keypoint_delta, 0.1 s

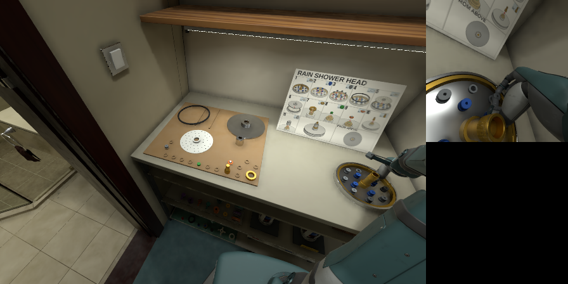R 642 565 359, 0 100 1, 79 -1 61, 4, tips 18 33 106, 18 59 108, 7 44 65. Base. Camera 581, 0 72 70, 100 0 0

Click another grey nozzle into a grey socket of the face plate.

R500500500496500497504500503t500499500i500501500m500499500
